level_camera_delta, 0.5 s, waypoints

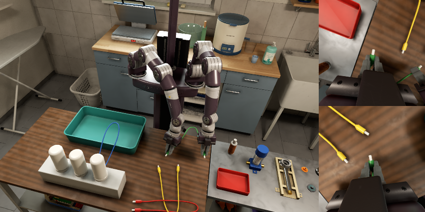R 90 1104 842, -18 95 -26, -81 0 59, 14. L 287 1050 798, -2 96 -26, -100 -1 5, 14. Base. Camera 1148, 2 66 75, 100 -3 0

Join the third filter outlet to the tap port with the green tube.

R385343517501476500486 L364359521520514495486 B500500500
